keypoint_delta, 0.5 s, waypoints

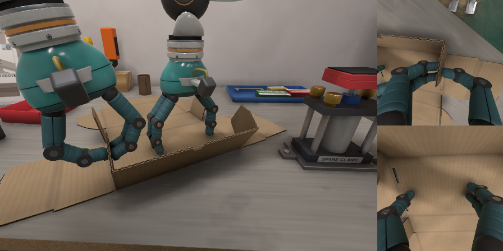R -7 181 318, -1 100 0, -87 -1 -49, 103, tips 0 -60 145, 12 60 147, -12 60 147. L -107 151 208, 18 98 9, -85 21 -48, 0, tips 0 10 129, 12 -6 130, -12 -7 132. Base. Head -22 27. Camera 200, 0 45 90, 100 0 0

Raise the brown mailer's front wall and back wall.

R501512499489500492516501505t500510501i500494501m500494501 L491513517501501501501500502t500496498i500503499m500505496 B500500500
